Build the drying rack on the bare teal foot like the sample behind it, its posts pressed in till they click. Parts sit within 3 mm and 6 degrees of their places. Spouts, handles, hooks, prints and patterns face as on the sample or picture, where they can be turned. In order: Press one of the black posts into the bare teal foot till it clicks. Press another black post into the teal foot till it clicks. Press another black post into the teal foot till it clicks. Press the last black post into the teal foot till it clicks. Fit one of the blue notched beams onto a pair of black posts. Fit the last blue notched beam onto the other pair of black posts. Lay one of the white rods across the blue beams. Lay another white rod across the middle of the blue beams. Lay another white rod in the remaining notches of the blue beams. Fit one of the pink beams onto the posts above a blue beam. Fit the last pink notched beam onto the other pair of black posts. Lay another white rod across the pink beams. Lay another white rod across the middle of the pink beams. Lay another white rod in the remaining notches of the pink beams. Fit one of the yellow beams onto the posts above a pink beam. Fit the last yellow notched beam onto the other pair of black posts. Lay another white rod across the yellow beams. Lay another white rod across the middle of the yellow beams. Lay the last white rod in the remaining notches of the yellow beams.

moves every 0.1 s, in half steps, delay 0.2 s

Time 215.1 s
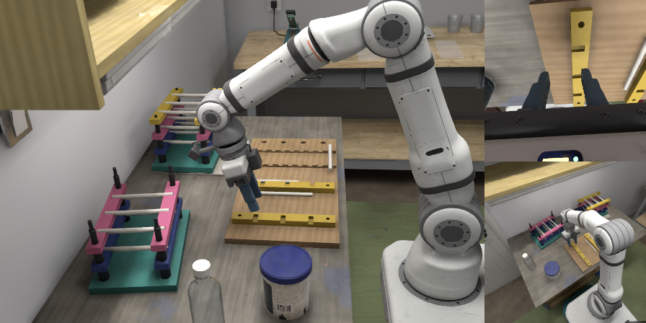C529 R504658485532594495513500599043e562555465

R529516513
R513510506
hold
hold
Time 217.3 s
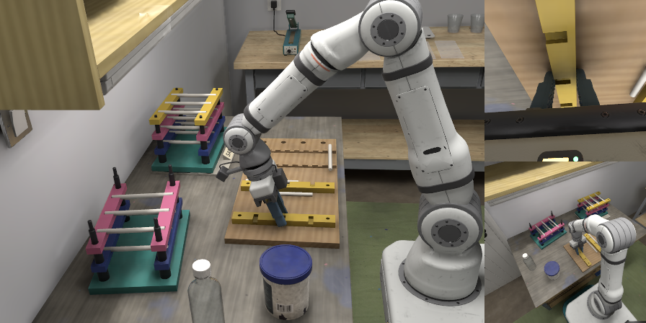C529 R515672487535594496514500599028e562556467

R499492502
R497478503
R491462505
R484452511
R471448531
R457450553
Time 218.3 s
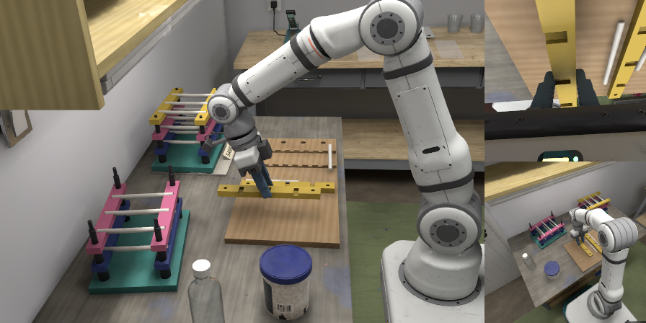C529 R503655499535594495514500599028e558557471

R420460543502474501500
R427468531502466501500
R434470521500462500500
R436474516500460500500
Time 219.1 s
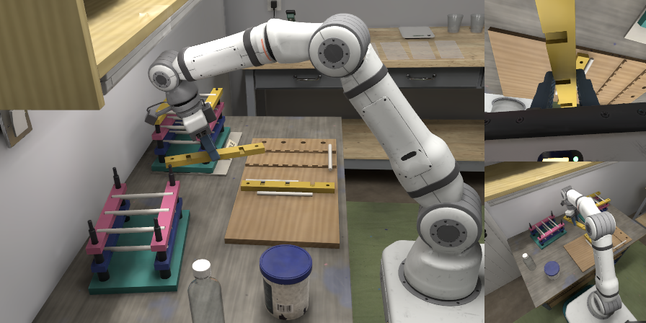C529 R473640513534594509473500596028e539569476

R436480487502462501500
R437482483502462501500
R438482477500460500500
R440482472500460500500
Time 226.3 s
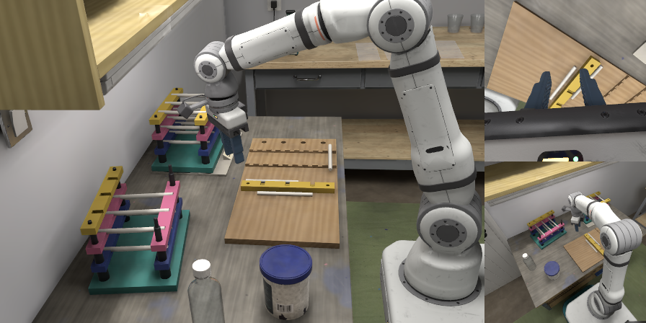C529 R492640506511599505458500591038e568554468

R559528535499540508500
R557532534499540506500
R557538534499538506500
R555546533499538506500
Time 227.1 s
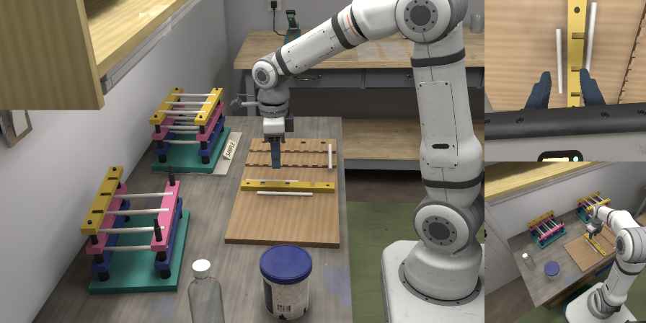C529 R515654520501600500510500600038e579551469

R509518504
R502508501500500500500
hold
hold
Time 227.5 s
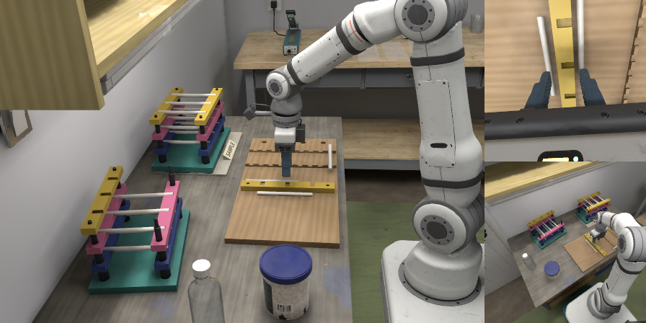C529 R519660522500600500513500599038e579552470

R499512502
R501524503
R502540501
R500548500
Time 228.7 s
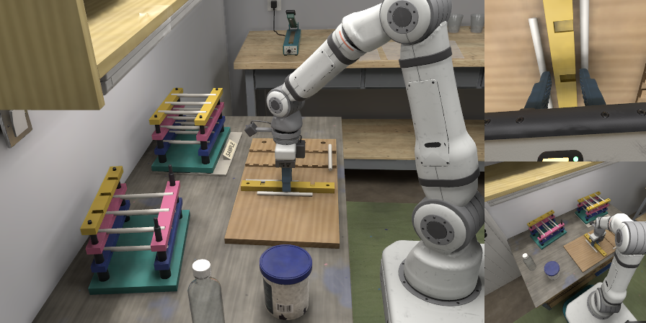C529 R519671523500600500514500599038e574553474

hold
hold
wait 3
R500492500
R500480500
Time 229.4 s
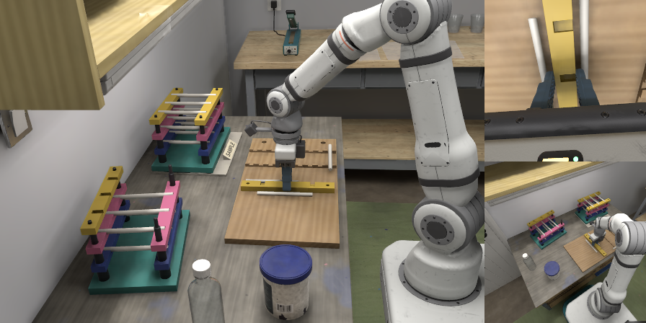C529 R519671523500600500514500599028e574553474

R498466499
R495458496500498500500
R479458484500492500500
R462462472500484500500
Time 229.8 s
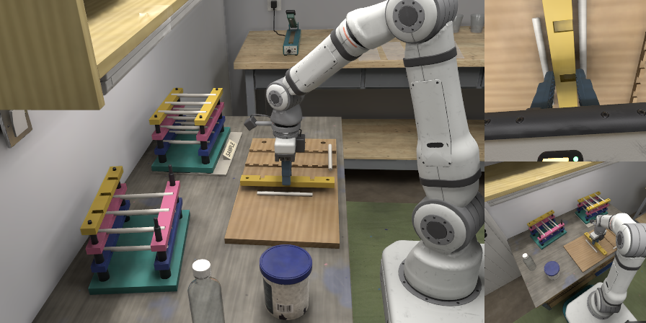C529 R519664522500600500513500599028e577552472

R454468465500472500500
R453472462500466500500
R453474462500462500500
R453476464500462500500
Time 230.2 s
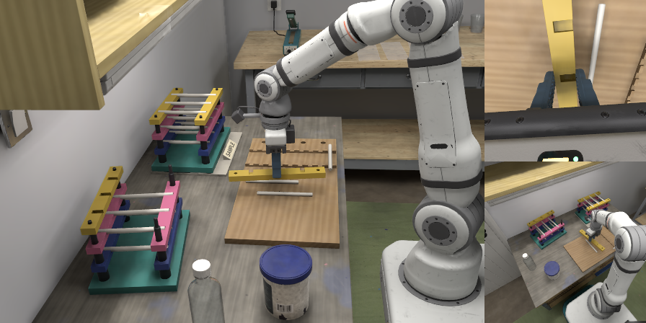C529 R510657516500600500496500600028e577552469

R456478465500460500500
R456478465500460500500
R454478465497462501500
R453480464497462501500
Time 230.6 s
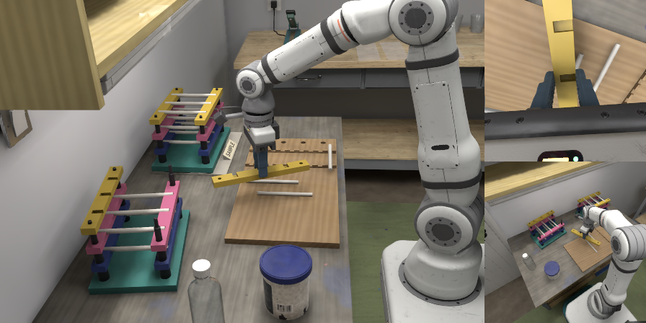C529 R501651508501600501468500595028e574552467

R454480465500462500500
R455480463500462500500
R455480463500462500500
R454480465500462500500
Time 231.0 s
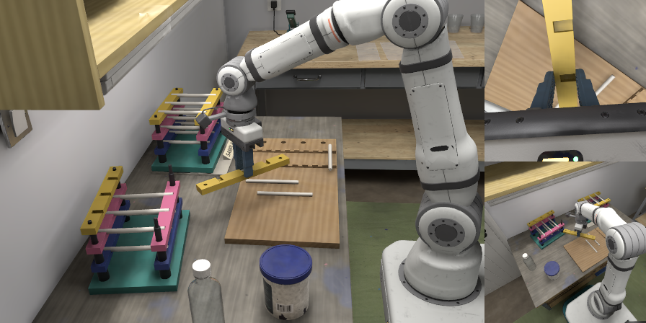C529 R491647501501600500443500582028e570553466

R454480465499460502500
R454480465499460502500
R453482464500462500500
R453482462500462500500
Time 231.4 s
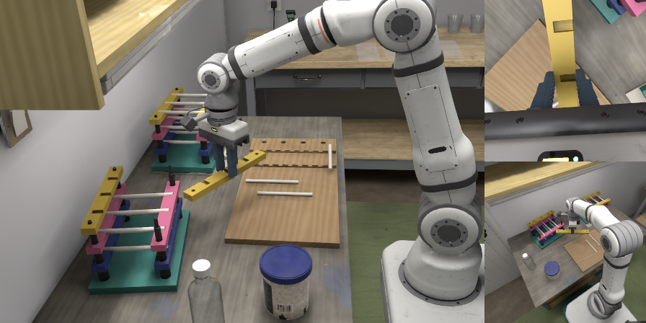C529 R481642493500600500422500563028e566554465

R453482464500462500500
R454482465500462500500
R453484464500462500500
R453484462497462501500
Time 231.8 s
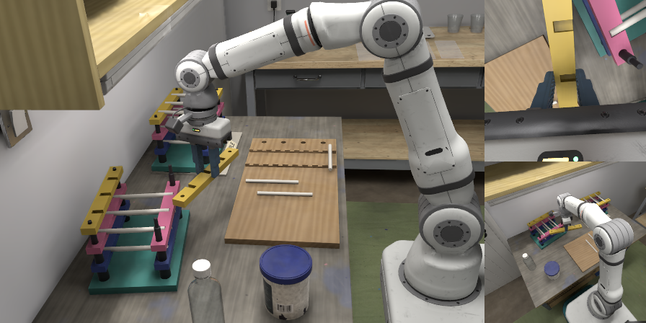C529 R471638486501600500408500539028e559556464

R453484462497462501500
R452484461500462500500
R448486460500468500500
R447486457500476500500
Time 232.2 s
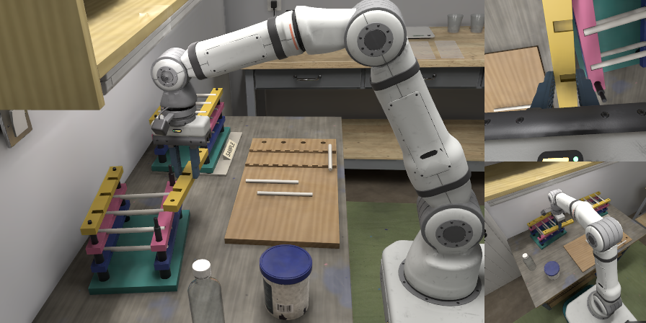C529 R461634478501600500401501512028e552559463

R458492466499486502500
R473496477499494502500
R487500490
R495502496500500500500
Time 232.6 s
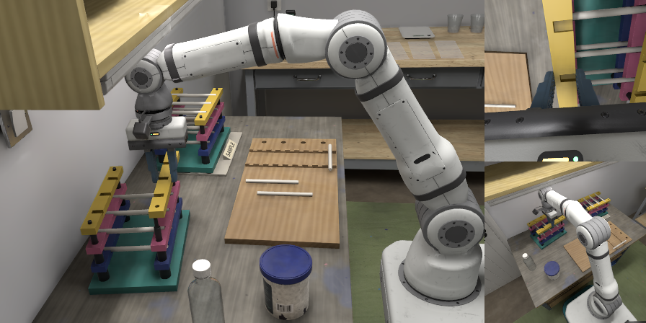C529 R453632471500600500400500500028e545563461

hold
hold
hold
R500510500
R500518500
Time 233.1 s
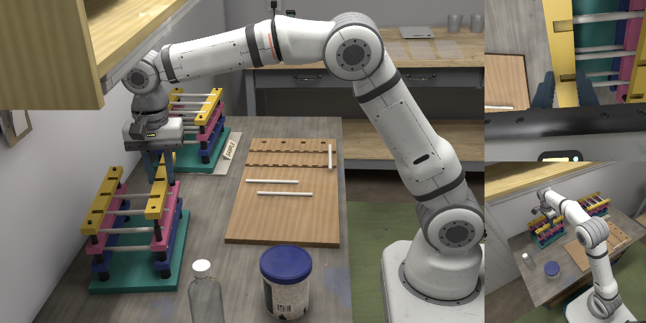C529 R452632470500600500400500500028e544563461

R500524500
R502522501
R500516500497500501500
R499508502
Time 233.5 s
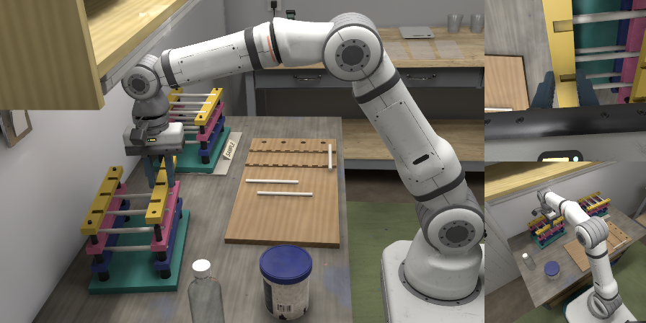C529 R452636470501600500400501500028e544563461

hold
hold
R500506500
R500512500
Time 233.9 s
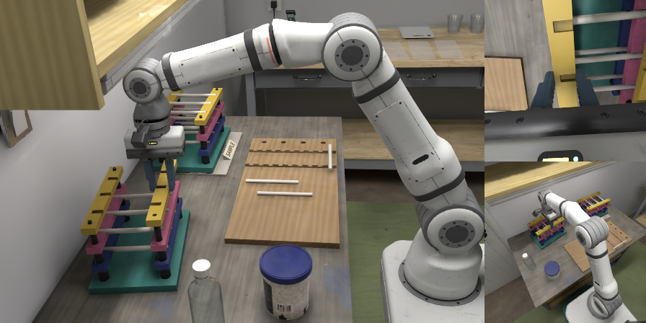C529 R452637470500600499400500501028e544563461

R500518500
R500518500500500500513
hold
hold
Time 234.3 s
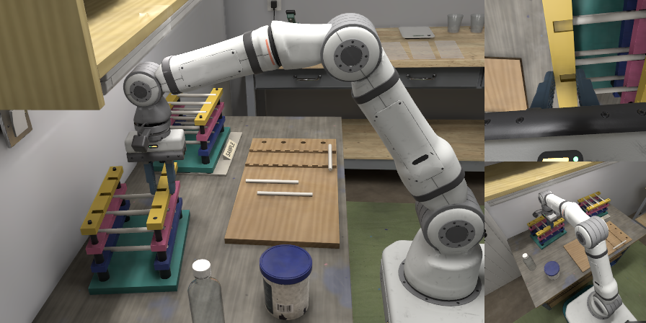C529 R452639471500600499400500501031e543564461

hold
hold
R500492500
R502480501
R502474501
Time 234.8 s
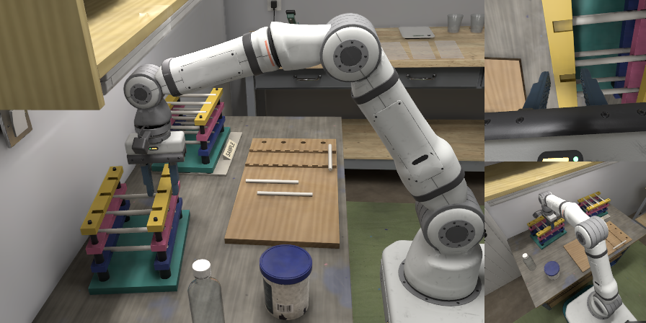C529 R452640471500600499400500501041e543564461

R506478501502502501481
R513488506501508503500
R521498512501516507500
R529504524501524507500
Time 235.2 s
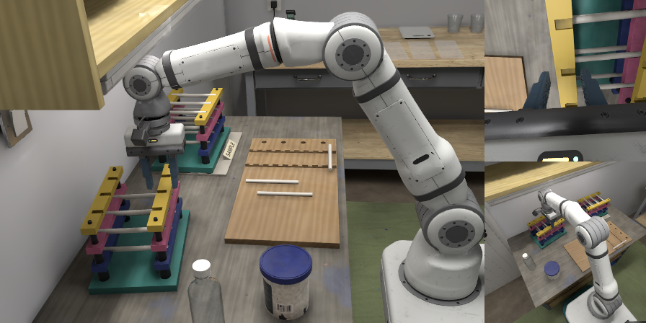C529 R453635471500600500400500502037e546562461

R534504532503532508500
R535504544506536507500
R537504549507536505500
R537506554505538502500
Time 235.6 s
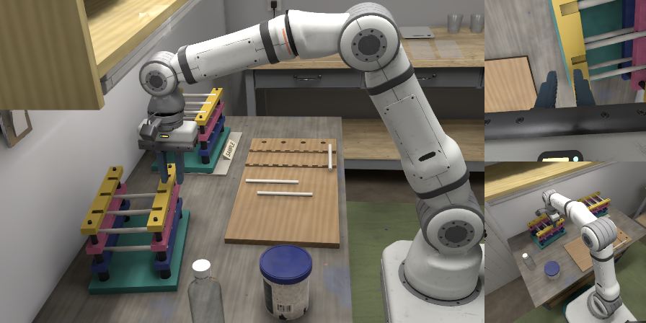C529 R459635476494600502402494521022e554558462

R537508556504538502500
R539510555503538499500
R540512553503538499500
R545516552501538498500
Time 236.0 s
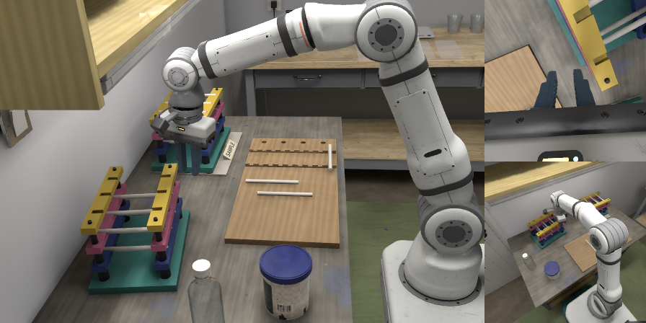C529 R466636487493600507411491546022e560556464

R547522551499538497500
R550526550498538499500
R551528547498538499500
R554530546498538499500
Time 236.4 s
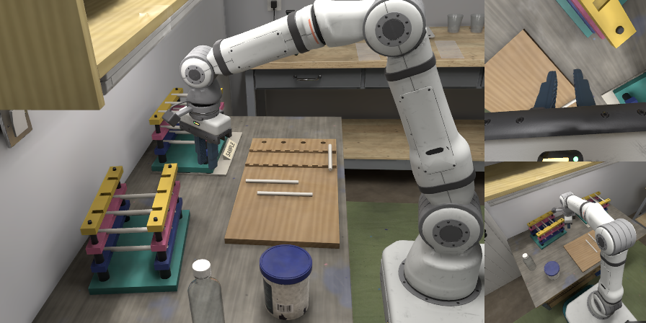C529 R476639498497600508427492568022e564555466

R557532545498538499500
R559534546496538498500
R559536544496538498500
R558540543496538498500
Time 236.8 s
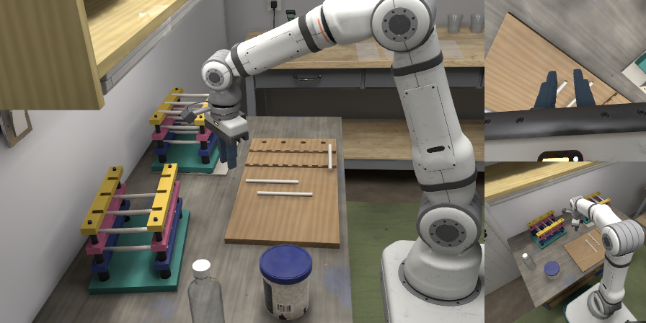C529 R487645507499600507449494586022e569553468

R558538543498538499500
R557536545497536501500
R557536545497536501500
R557536545496538500500
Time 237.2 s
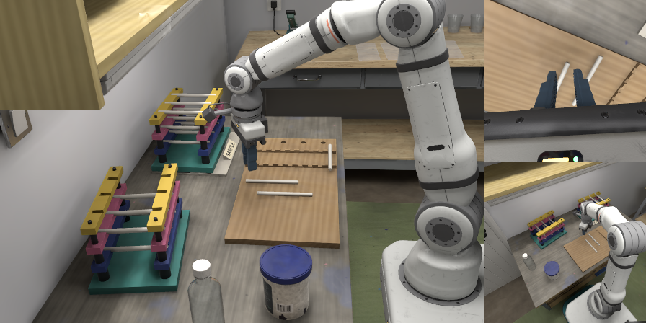C529 R500652517501600504474496596022e572553471

R550536544496538500500
R544532539497534501500
R536526533497528501500
R525518522499520502500
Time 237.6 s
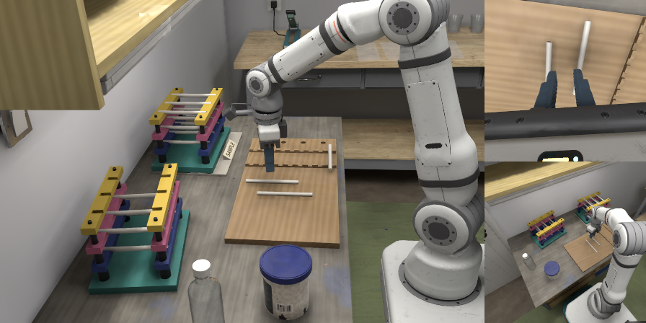C529 R511659526501600501501499600022e573553474

R515512515500512500500
R507506505
hold
R500502500500500500500
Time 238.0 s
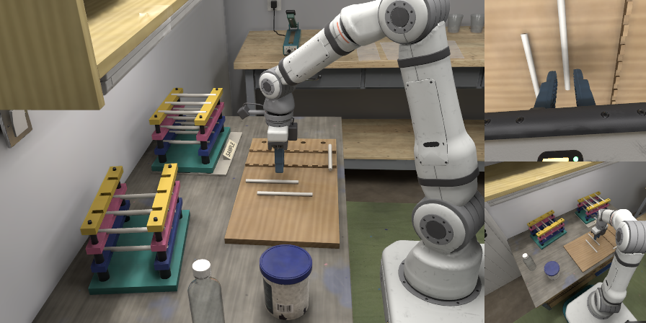C529 R516662530500600500514500599022e573554476

hold
R500504500
R500514500
R501526498
R501540498
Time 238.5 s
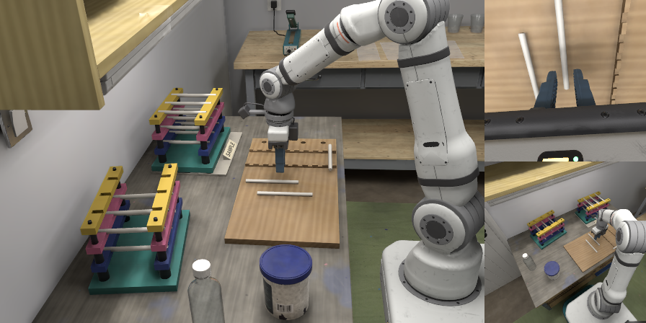C529 R516663530500600500514500599022e573554476

R500546500
R500542500
R500530500
R500516500
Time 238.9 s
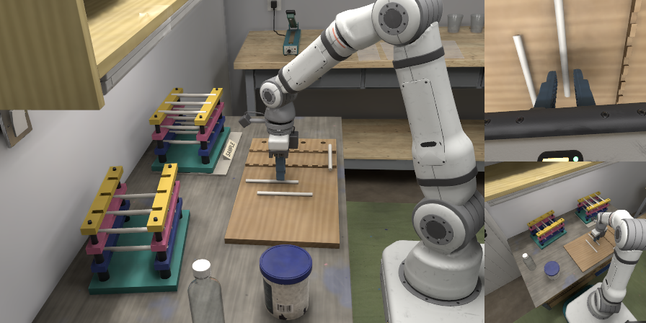C529 R516670530500600500514500599022e570555479

hold
hold
R500502500500500500478
hold
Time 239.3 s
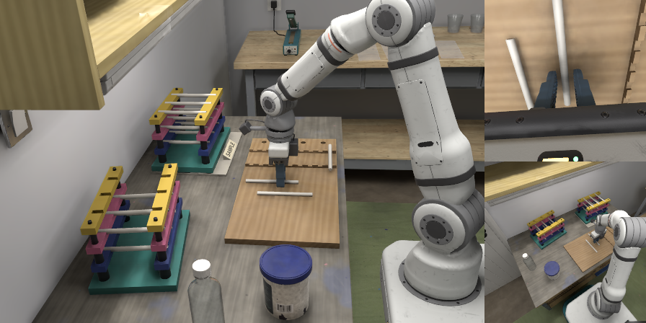C529 R516673530500600500514500599022e569556480

hold
hold
hold
hold
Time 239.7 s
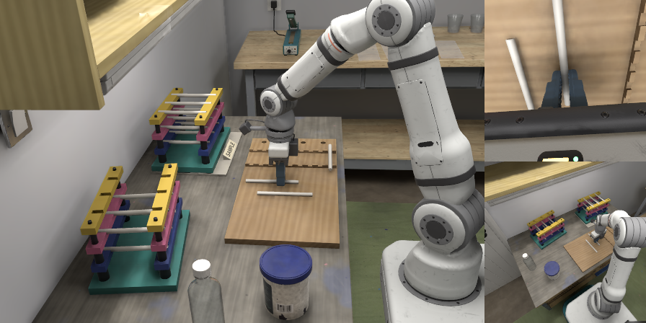C529 R516673530500600500514500599009e569556480

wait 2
R500490500
R500478500
R496472500
R487470499498500499500
R465466495496498498500
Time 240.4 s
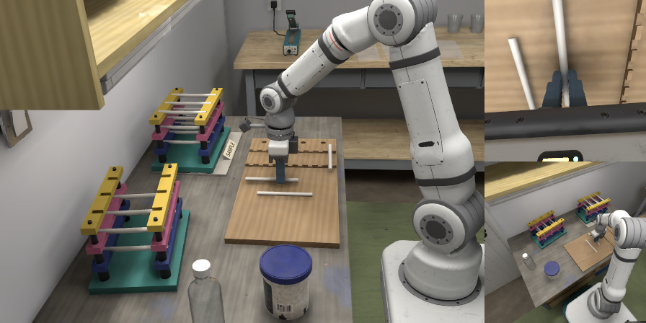C529 R516670530500600500514500599009e570555479

R442462492493496497500
R420458484490498498500
R407454478487500499500
R401450472487504501500
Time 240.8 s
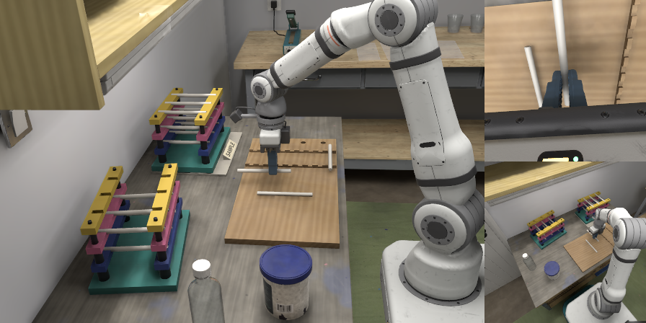C529 R507662529502600496512503599009e566556479

R399452471487506501500
R398452468486508502500
R397454470488508503500
R396456469489506504500
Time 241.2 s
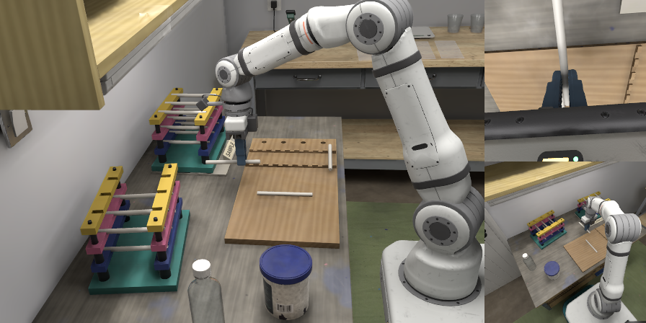C529 R486651523502599488515512598009e556561482

R396458469489504504500
R395460467492500503500
R398462464494496504500
R401466452498490504500
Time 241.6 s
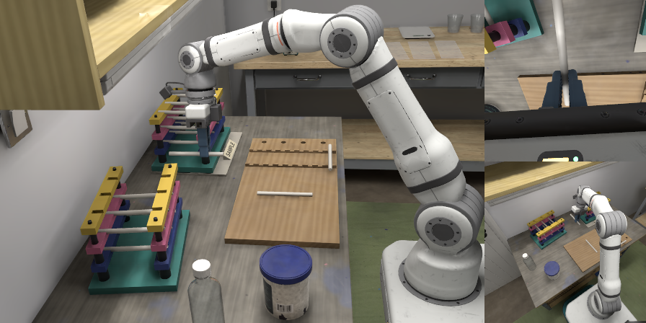C529 R464642517500598480519520596009e543569484

R410470443503486503500
R428478425512482503500
R452486411519480502500
R482492411523484502500
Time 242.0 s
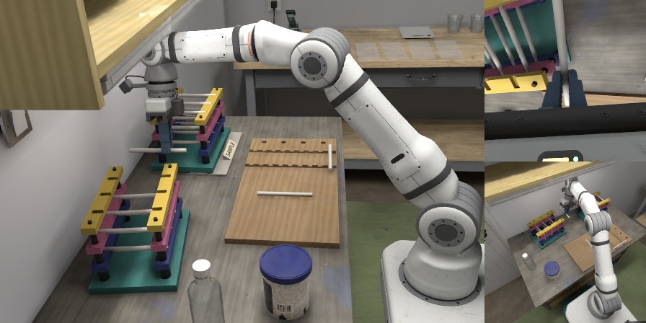C529 R444635507500598480511520597009e530577481

R502500422523490502500
R513502447517496501500
R511502465511498500500
R506504487504500500500
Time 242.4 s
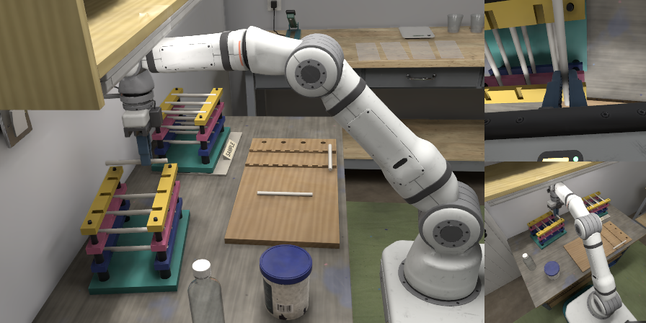C529 R441633489500600496500504600009e533572469

hold
hold
hold
R501510498
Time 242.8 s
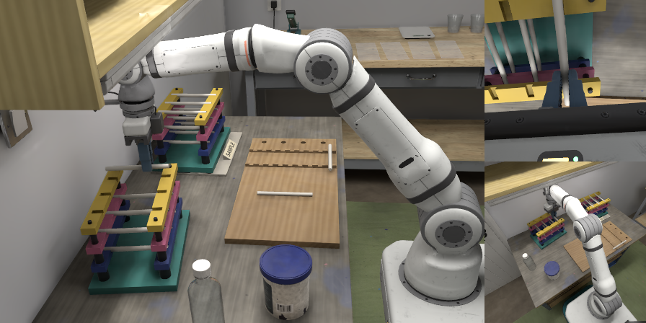C529 R442633486500600499500501600009e534571468

R500520500
R500526500
R500528500
R500526500
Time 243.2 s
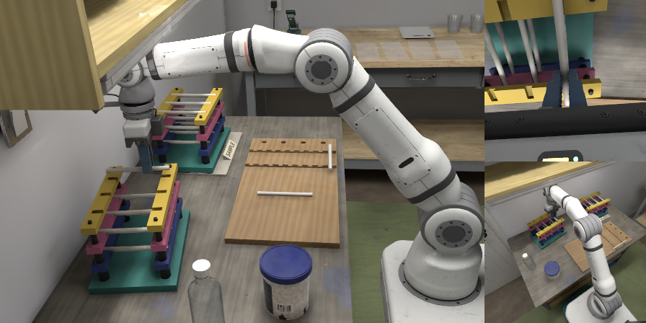C529 R442636486500600499500501600009e533571468

R500520500
R500512500
hold
hold
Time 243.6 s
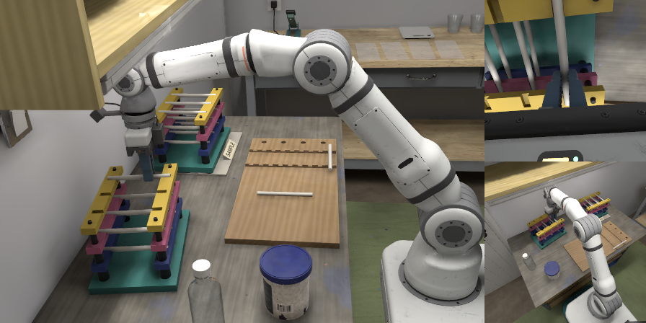C529 R442640486500600499500501600009e533572468

R500502500503500499511
hold
R500504500500500500500
hold
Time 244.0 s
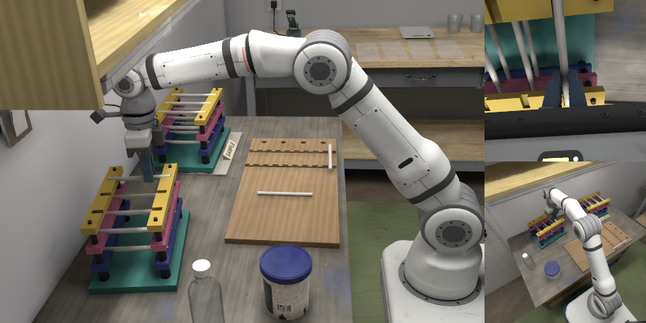C529 R442640486501600501500499600009e533572468

R500502500
hold
R501496498
R500486500
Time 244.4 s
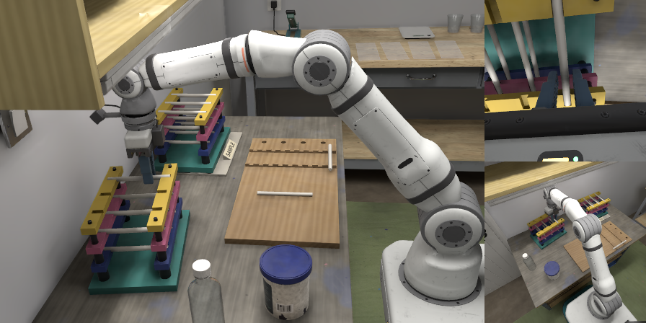C529 R442640486501600500500500600020e533572468

R500478500499500502500
R500480500500502504500
R503484497500504509503
R507490494501508518500
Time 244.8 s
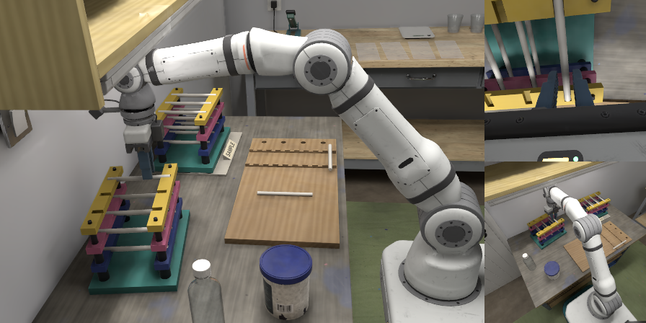C529 R442636486499600500501500600020e534571468

R514494493502514525500
R521494496502518529500
R532492501501522531500
R545492507502524529500
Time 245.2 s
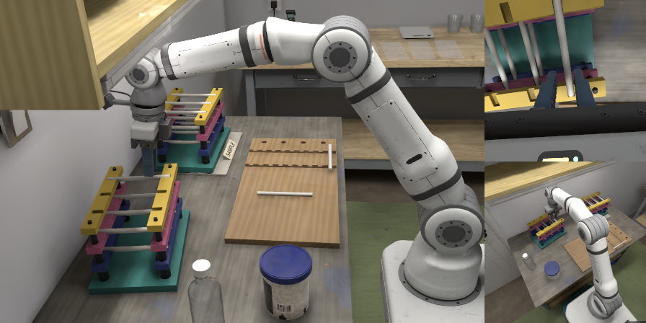C529 R444634485483599502510500600023e545563466

R559492515503528528500
R570494524505530524500
R583496535503534517500
R590498544502536510500
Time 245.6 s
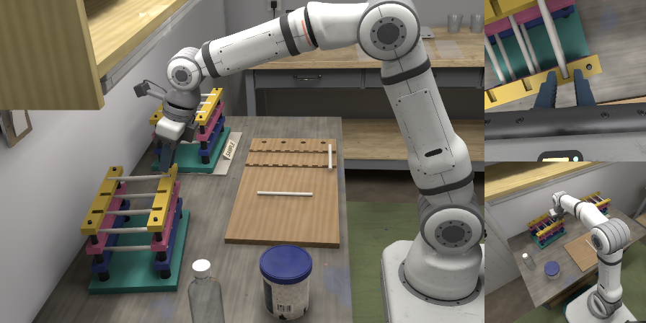C529 R456632488465593509529501596023e565554462

R593504552500536504500
R595508557497536501500
R594512559497538497500
R593516563496538494500
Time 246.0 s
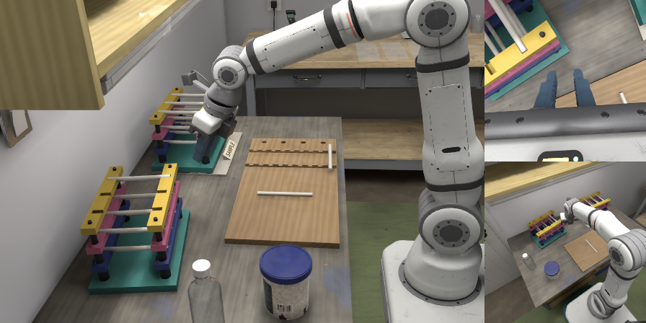C529 R475632498464591519552503585023e581550460

R590520564494536493500
R587524565494536493500
R585526564494538493500
R584530563494538493500
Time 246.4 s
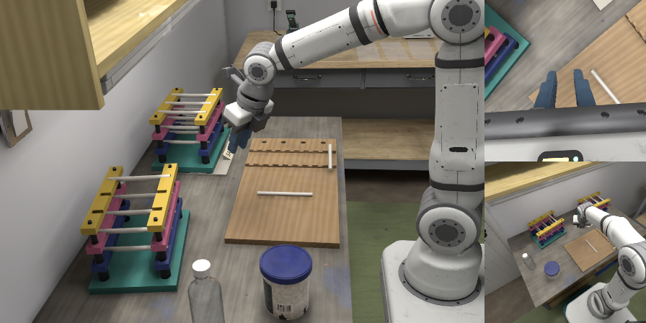C529 R494636511473593524573504568023e589549459

R584534563494538493500
R582538562493538495500
R581540560493538495500
R582542558493538495500
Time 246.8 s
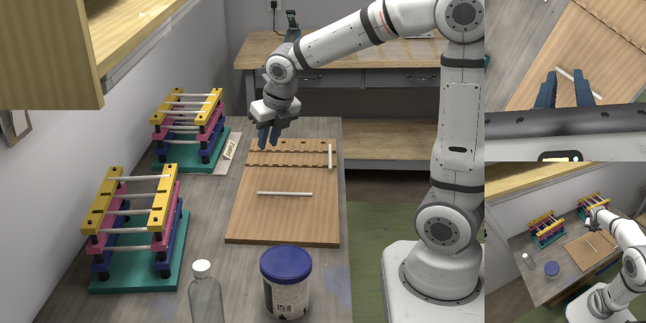C529 R511642524483595525589504546023e591549459

R582544558495538496500
R584546557495538496500
R585546555495536496500
R583548554495536496500
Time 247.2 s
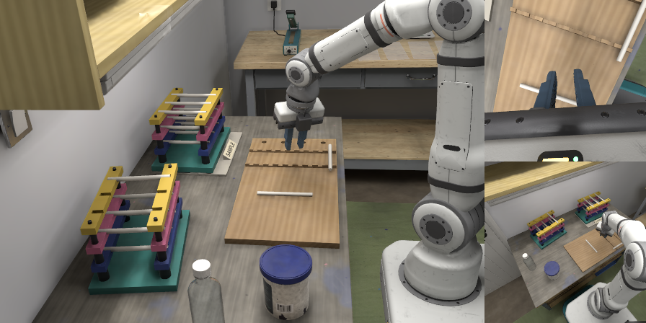C529 R529651536492597524598503520023e590549462

R578544552497536497500
R571538547497532497500
R556528538497524497500
R536518527496516498500
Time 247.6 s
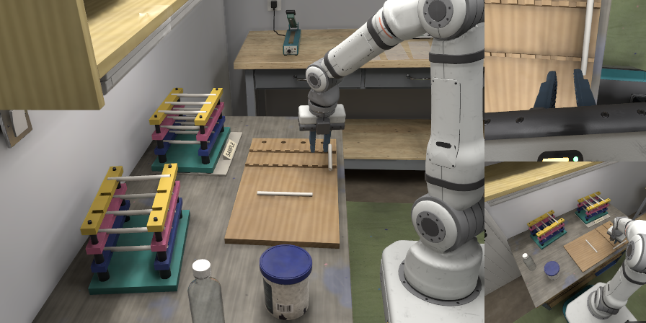C529 R545659546500598522600501495023e587550468

R518510514498510499500
hold
R501502503
hold
